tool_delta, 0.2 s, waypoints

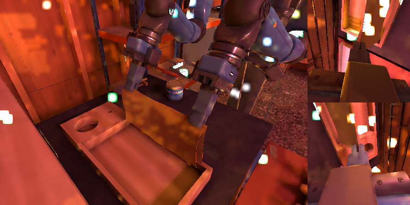R -67 232 427, -37 85 -37, -60 -52 -61, 3. L 87 232 278, -36 86 -37, 60 52 61, 2. Base. Camera 416, -1 56 83, 100 2 0

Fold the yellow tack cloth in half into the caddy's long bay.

R498532525497500500501 L502470526503501500501 B500500500
